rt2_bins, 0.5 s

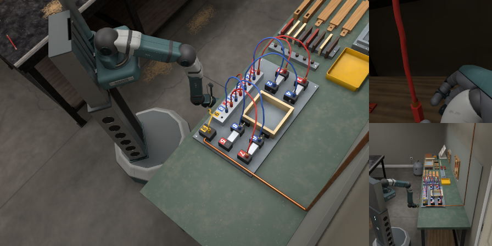R 572 -92 564, 65 39 -65, 51 -86 -1, 14, tips 17 26 106, 17 68 108, 6 43 74. Base. Camera 326 -1014 2100, -3 50 -87, 96 -22 -16

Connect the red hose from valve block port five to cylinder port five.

0 141 135 128 127 128 134 217 128 128 128 128 128 128 128 128 128 128 128 128
